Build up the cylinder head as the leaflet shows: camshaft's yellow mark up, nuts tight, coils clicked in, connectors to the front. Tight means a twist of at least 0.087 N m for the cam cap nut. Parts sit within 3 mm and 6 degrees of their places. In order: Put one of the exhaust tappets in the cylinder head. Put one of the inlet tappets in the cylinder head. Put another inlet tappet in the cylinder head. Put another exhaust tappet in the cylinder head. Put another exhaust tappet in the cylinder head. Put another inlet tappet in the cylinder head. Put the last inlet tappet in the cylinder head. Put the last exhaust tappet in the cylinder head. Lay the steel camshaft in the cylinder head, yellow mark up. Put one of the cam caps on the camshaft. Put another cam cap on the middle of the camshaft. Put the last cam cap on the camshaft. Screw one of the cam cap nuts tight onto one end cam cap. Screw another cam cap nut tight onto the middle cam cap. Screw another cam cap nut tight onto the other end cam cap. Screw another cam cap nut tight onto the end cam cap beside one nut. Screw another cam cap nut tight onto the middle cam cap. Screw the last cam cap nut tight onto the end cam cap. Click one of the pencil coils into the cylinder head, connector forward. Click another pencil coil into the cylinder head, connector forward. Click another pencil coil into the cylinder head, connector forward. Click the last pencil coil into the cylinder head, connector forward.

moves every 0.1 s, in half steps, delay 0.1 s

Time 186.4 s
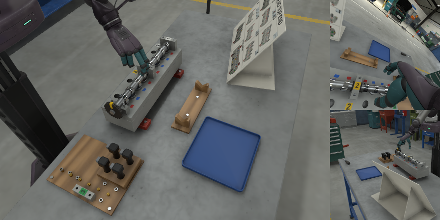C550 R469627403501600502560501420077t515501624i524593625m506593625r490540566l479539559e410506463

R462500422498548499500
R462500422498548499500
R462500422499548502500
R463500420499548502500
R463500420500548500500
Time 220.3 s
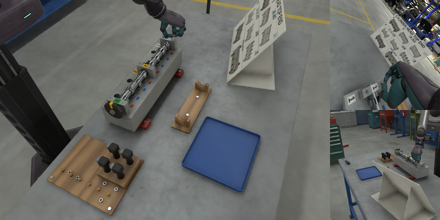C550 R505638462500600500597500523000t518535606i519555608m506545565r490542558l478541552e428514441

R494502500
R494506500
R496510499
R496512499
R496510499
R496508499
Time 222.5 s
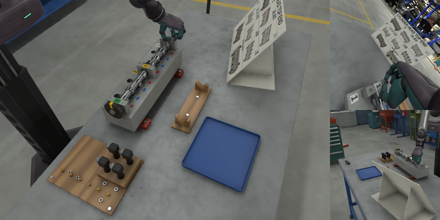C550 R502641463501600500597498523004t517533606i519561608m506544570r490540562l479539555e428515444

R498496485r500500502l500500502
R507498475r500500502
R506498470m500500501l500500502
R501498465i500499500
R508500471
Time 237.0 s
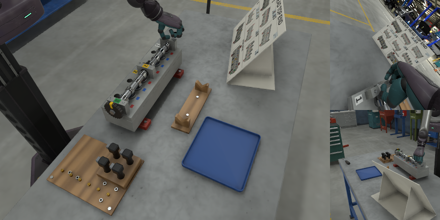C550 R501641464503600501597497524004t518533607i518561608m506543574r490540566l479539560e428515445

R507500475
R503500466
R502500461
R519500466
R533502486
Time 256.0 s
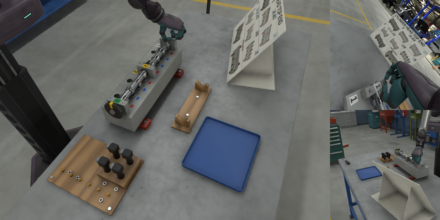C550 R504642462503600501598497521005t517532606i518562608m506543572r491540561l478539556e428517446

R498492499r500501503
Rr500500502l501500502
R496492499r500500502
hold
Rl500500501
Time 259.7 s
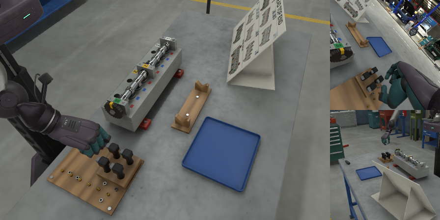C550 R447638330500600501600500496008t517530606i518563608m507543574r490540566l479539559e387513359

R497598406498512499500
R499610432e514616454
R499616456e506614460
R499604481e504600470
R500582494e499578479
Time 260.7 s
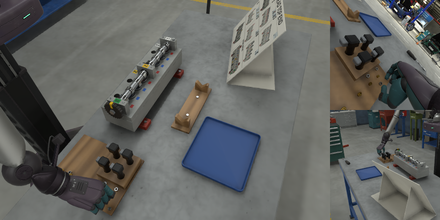C550 R446669313500600500599500490008t517530606i518563608m507543574r490540566l479539559e389543348

hold
hold
R501498504
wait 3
R499506502500492500500
R502516501500482500500
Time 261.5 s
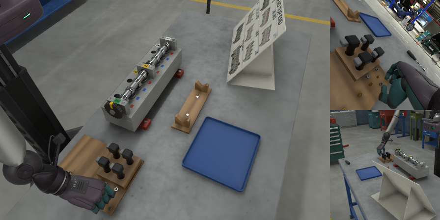C550 R446669313500600500599500490008t517530606i518563608m507543574r490540566l479539559e390543348

R502522501500478500500
R502524499500478500500
R500526500
R499526502
R499520504
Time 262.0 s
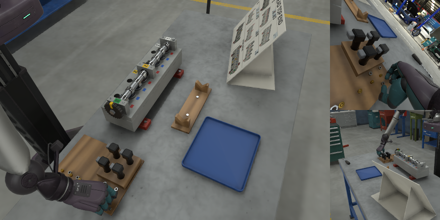C550 R447675313500600500600500503008t517530606i518563608m507543574r490540566l479539559e392550349

hold
hold
Rt500505500i500495500
hold
hold
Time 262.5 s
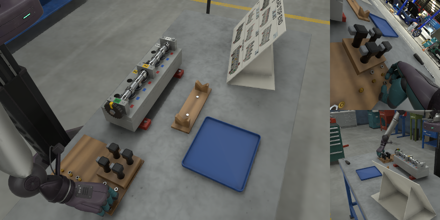C550 R447676313500600500600500503003t517533606i518560607m507543574r490540566l479539559e393551349

Ri500495500
Rt500501500
Ri500500501
Rt500500499i500499499r500500499
Rt501502498i501498498m500500497r500500497l500500497
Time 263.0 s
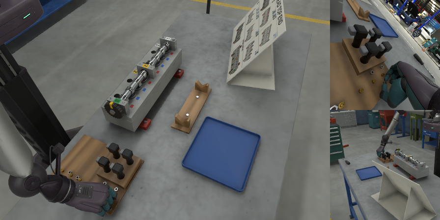C550 R447676313500600500600500503001t517535606i518557608m507543574r490540566l479539559e393551349

Rl501500497
R498500501t501503498i501496499m500500497r500500497
Rt500503499m500500497r500500497l501501498
Rm500500497l500500498
Ri500497499m500500497r500500497l500500498
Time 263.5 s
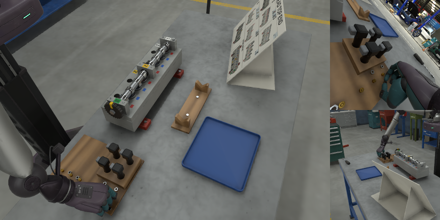C550 R447676313500600500600500503000t518535605i519556607m507543569r490540562l479540556e393551349

Rm500500497r500500497l500500498
Rl500501498
R498486499
R498458499m500501498r500501499l500501499
R500422500e499430510
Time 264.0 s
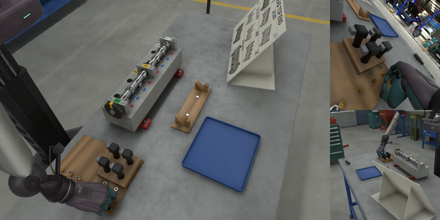C550 R447675313500600500600500503000t518535606i519556607m507543566r490540559l479540553e393549349

R499388502e498404516
R499370510i500496499r500501499e493386525
R499362520500498500500e493378535
R499370543499496502500e493380544
R500386572500492500500
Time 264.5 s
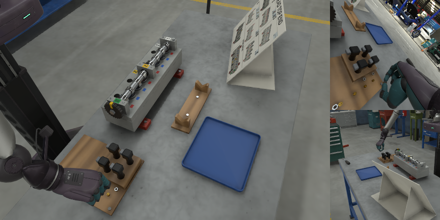C550 R447648315500600500600500504000t517535606i519556608m507544564r490542558l478541552e391526354

R503404600500490500500
R505418617502488501500
R511430627502488501500
R518444631502488501500e497430553
R530460634500490500500e499446545
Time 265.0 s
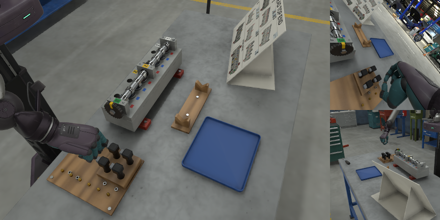C550 R449631339500600500599500512000t517535606i519556608m507544564r490542558l478541552e389505366

R540476634500492500500e507464537
R548490634500494500500e513480528
R552498633502494501500e518492519
R554502634502494501500e516504508
R557504632500494500500e517514496
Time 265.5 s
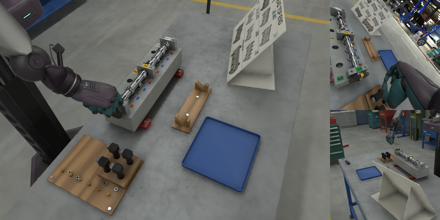C550 R458628364500600500599500516000t517535606i519556608m507544564r490542558l478541552e391500372

R557504630500494500500e535512515
R553504629i501496497r499501500e567500554
R554504628500496500500e589490595
R555504630500496500500
R555504630500496500500
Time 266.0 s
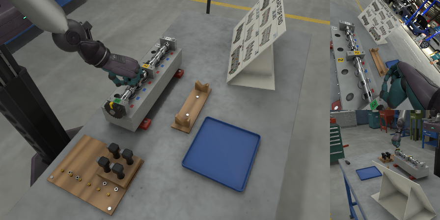C550 R472630395500600500598500520000t517535606i519556608m507544564r490542558l478541552e404500384

R556504628501496498500
R549508616501496498500
R541514595
R530524570500498500500
R515538539
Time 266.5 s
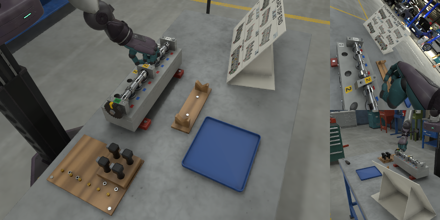C550 R482633418500600501597500523000t517535606i519556607m507544564r490542558l478541552e417502405

R506538516
R499528504
hold
hold
hold
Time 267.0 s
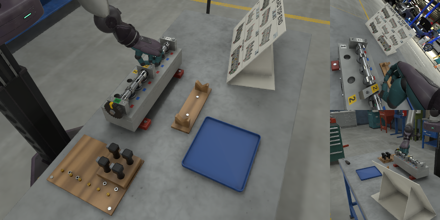C550 R483638420500600500597500523000t517535606i519556607m507544564r490542558l478541552e422506409

hold
hold
R497498497
hold
R495498497
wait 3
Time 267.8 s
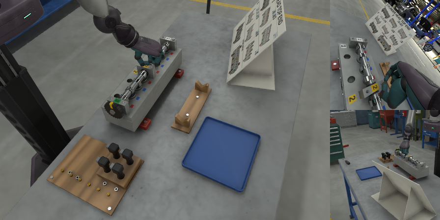C550 R483638420500600500597500523000t517535606i519556607m507544564r490542558l478541552e421506408

R498500499
R498502499
R498506499
R498510499
R496510499
R496510501
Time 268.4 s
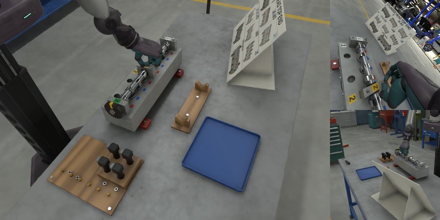C550 R483640420500600500597500523000t517535606i519556607m507544564r490542558l478541552e422507409

R496508501
R498508501
R496504499
R496502499t501503500
hold
hold
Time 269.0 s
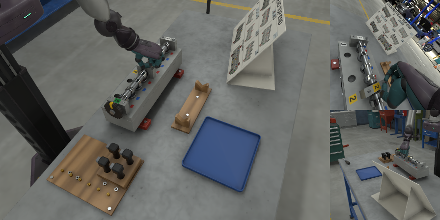C550 R483641420500600500597500523001t518534606i519556607m507544564r490542558l478541552e423508409

Rt500502499i500498499
Rt500500499i500500501
Rt500498499i500502500
Rt500497500i500503500
hold
Rt500500501
Rt500501500i500502500m500499504r500498503l500498502
Rm500500506r500499504l501498503
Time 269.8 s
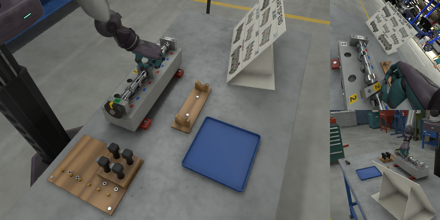C550 R483641420500600500597500523004t518532606i519559607m507544565r490542558l478540553e423508409

R489498503499500498500i499502501m500500506r500500504l501499505
R476500514500500494500m500500506r500500504
R472500513r500500502l500500503
R485500502502500494500r500500502
R500498484r500500502l500500502
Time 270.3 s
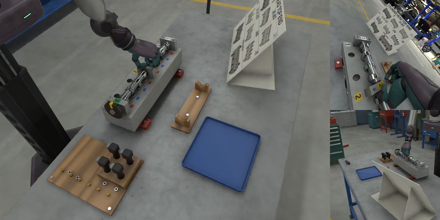C550 R480641422503600500597497523005t518532606i518562608m507543573r490541564l478539558e424507414

R505500474
R503498472r500499501
R498498467
R507498475i501497499
R527500492
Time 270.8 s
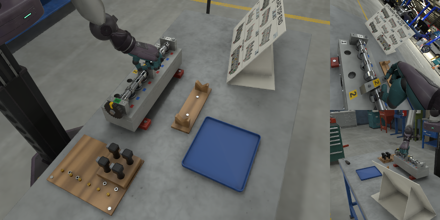C550 R482641416503600501597497523005t518532606i518562608m507543574r490540566l478539560e423508408

R534500511i500498499
R522500520
R500498523i499500500
R490498524500500500500
R492498529
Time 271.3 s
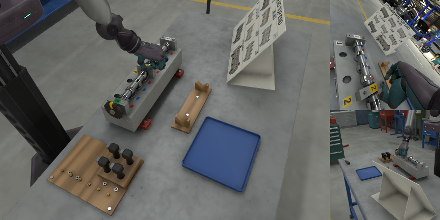C550 R485642419503600501597497523005t516532607i518561608m507543574r490540566l478539560e424509410

R498498532t502501500
R491496529t503502500
R472496511t503503499e497490526
R461498490
R473498478t500500499
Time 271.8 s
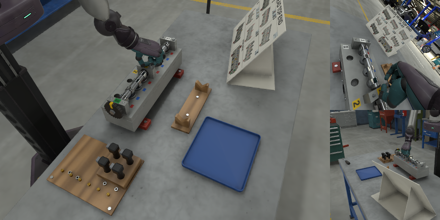C550 R481641423503600501597497523004t519533606i518561608m507543574r490540566l478539560e424508415

R492498473t499499500
R503500474r500500501
R504500470
R499498465i500499500
R507498473
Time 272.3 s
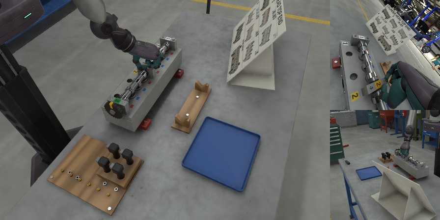C550 R481641418503600500597497523006t518533606i518563609m507543574r490540566l478539560e423508410

R527498492i501497499
R534500511
R522500520
R500500525i499500500
R490498524
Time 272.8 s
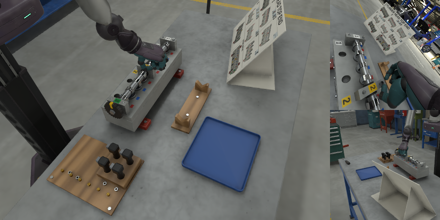C550 R486642419503600501597497523006t516531607i518561608m507543574r490540566l478539560e424509410

R491498529i500501500
R498498532t502502499
R489498528t504502499
R472498511t504503498
R461498490t502502499
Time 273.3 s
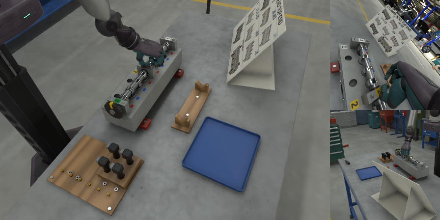C550 R483642424503600501597497523005t519533606i518561608m507543574r490540566l478539560e425508415

R475496477t499500500
R492496473
R503498474
R503500472
R498500468i500498499
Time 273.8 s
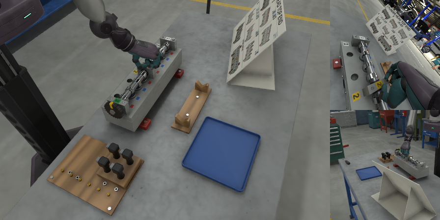C550 R481641420503600501597497524006t518533606i518564609m507543574r490540566l478539560e424508412

R507500475i500497499
R527500492i500496499
R535498509
R522498520i500499500
R500498523i500501500
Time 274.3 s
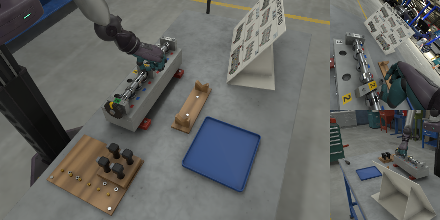C550 R486641418503600501597497523004t517532606i518560608m507543574r490540566l478539560e424509409

R490498524
R491498529
R495498534t503501499
R498498522t504502499
R492496498
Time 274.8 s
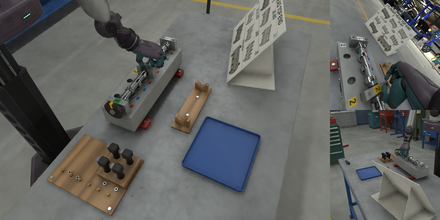C550 R484641423503600501597497523006t518532607i518561608m507543574r490540566l478539560e425509414

R486496476
hold
Rt500501499
Rt499501499
Rt499500500
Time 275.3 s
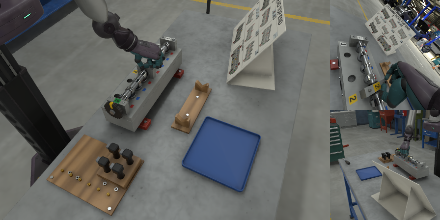C550 R483641420503600501597497523004t519534606i518561608m507543574r490540566l478539560e424508412

hold
R494498500t499499501
R483500508
R473500516
R479500509
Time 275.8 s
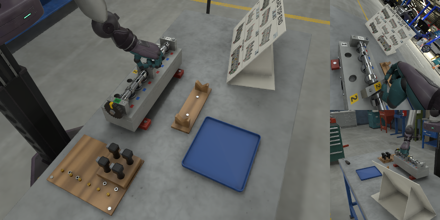C550 R481641422503600501597497523005t518533607i518562608m507543574r490540566l478539560e424507414

R491500494e501500502
R504500478
R505500472
R502498468
R501498463
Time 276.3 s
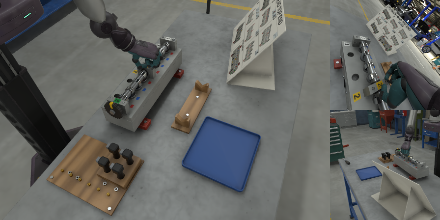C550 R481641420503600501597497524006t518533607i518563608m507543574r490540566l478539560e424508412

R516500479
R533500500i500497499
R530498518i500499500
R511498521
R494498523
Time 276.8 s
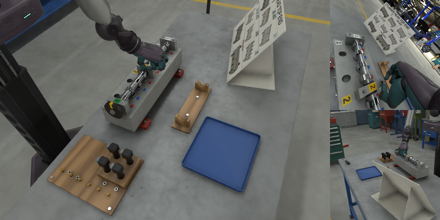C550 R486642418503600501597497523006t516532607i518561608m507543574r490540566l478539560e424509410

R489498526t501501499
R494498531t503502499
R496498532
R482498522t504503498
R463498501t503503498
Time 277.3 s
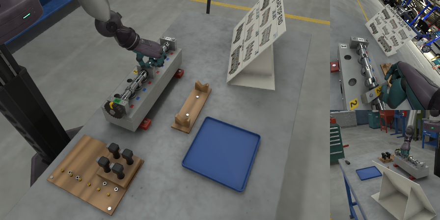C550 R484641424503600501597497523005t518533606i518561608m507543574r490540566l478539560e425508416

R465498483t501501500
R484496475t499500501
R501498473
R505498474t499499500
R502498468
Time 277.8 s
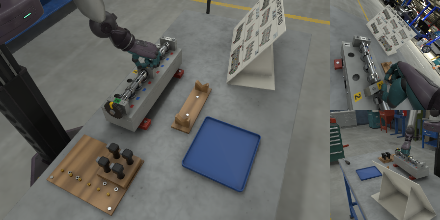C550 R481641421503600501597497524004t518533607i519560607m507543574r490540566l478539560e424508413

R504498462
R519500468i499500500
R533500492
R529498516
R510498523
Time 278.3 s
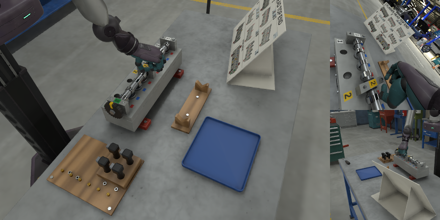C550 R486641417503600501597497523005t518533606i518562608m507543574r490540566l478539560e424509409

R493498525
R489498526
R493498533
R496498532
R482498522t504502499
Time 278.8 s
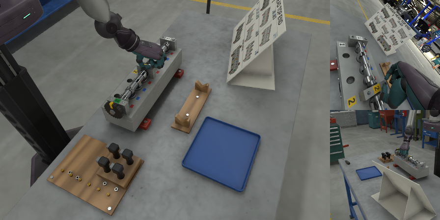C550 R484641422503600501597497523007t517531607i518562608m507543574r490540566l478539560e425509414

R465498501
R465498483t500501500
R482496475t499500500
R499498473e499502481
R505498474
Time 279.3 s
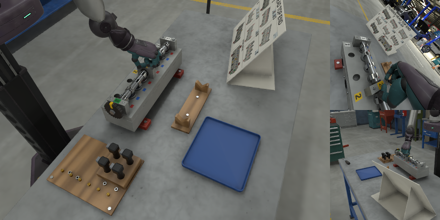C550 R480641422503600501597497524005t518533606i518561608m507543574r490540566l478539560e424507414

R502498468
R504498462
R519500468
R534500494i501497499
R531498516
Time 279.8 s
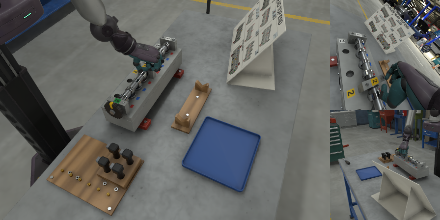C550 R484641416503600501597497523005t518533606i518562608m507543574r490540566l478539560e424509410

R512498526i500499500
R493498525
R489498526
R492498531
R496498532t504502499
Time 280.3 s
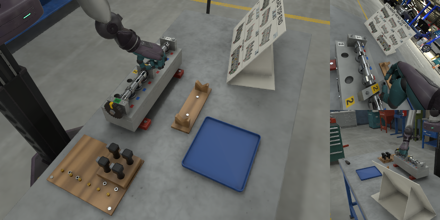C550 R484641420503600501597497523006t515531608i518561608m507543574r490540566l478539560e425509414

R480498522
R465498501t503503498
R465498483t500501500
R484496475t499500500
R499498473
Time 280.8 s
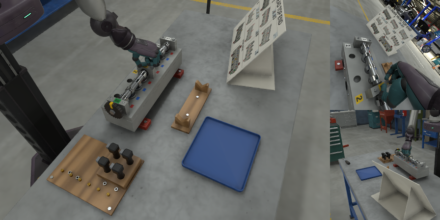C550 R480641422503600501597497523004t518533606i518561608m507543574r490540566l478539560e424507416

R505500474
R502500468
R501498463i499501500
R504498476
R509498506
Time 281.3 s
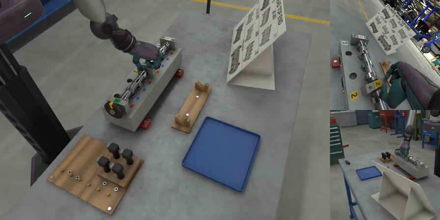C550 R482641417503600500597497523005t518533606i518563608m507543574r490540566l478539560e424508411

R508496525
Ri500499500
hold
hold
R499498498
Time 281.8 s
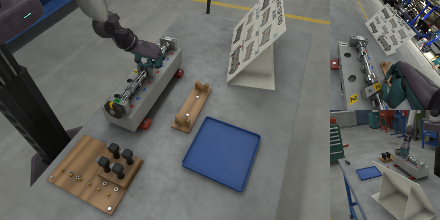C550 R483641420503600501597497523004t518533606i518561608m507543574r490540566l478539560e424508413

hold
R505500495
R519500484
R521500483
R510500494
